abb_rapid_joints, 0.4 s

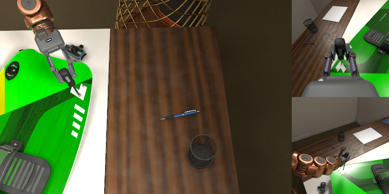R joints -16 18 9 15 57 20 85, 750 303 216, 27 83 -49, 93 -35 -9, 27. Torso joints 520. Camera 954 839 1082, -32 -33 -89, -69 72 -1
MoveAbsJ [-16.3,17.6,9.2,14.9,56.8,19.5,84.7], vmax, fine, tool0;
g_MoveTo 26.8;
Set_torso [520.3];

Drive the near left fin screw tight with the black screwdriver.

MoveAbsJ [-20.4,15.1,11.2,18.6,60.3,13.1,82.3], vmax, fine, tool0;
g_MoveTo 1.1;
